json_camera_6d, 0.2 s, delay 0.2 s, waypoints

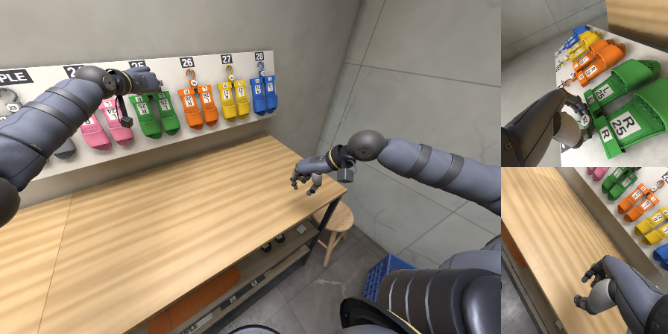R 169 72 544, 0 77 64, -84 -35 41, 16, tips 15 25 125, 15 68 126, 7 43 75, -10 40 66, -21 39 59. L -372 -283 604, -50 -31 81, -85 35 -39, 22, tips 14 -28 124, 23 -64 125, 6 -65 125, -10 -43 56, -22 -41 51. Base. Head -22 40. Camera 537, 0 -77 -64
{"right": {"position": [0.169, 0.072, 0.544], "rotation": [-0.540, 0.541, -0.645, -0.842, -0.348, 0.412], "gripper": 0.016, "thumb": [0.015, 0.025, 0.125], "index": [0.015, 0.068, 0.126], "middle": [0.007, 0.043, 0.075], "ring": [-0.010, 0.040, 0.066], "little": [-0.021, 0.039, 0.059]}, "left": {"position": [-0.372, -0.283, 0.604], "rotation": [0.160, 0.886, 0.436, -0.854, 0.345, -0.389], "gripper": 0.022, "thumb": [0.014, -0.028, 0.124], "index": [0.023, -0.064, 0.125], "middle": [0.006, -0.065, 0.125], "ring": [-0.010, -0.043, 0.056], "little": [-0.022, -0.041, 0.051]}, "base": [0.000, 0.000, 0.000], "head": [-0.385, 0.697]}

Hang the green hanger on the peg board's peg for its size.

{"right": {"position": [0.170, 0.072, 0.543], "rotation": [-0.538, 0.543, -0.644, -0.843, -0.344, 0.414], "gripper": 0.016, "thumb": [0.015, 0.024, 0.125], "index": [0.015, 0.069, 0.126], "middle": [0.007, 0.043, 0.073], "ring": [-0.010, 0.041, 0.065], "little": [-0.022, 0.040, 0.058]}, "left": {"position": [-0.374, -0.285, 0.606], "rotation": [0.160, 0.886, 0.436, -0.854, 0.346, -0.389], "gripper": 0.009, "thumb": [0.013, -0.028, 0.124], "index": [0.023, -0.063, 0.125], "middle": [0.006, -0.064, 0.125], "ring": [-0.010, -0.043, 0.056], "little": [-0.021, -0.041, 0.051]}, "base": [0.000, 0.000, 0.000], "head": [-0.369, 0.697]}
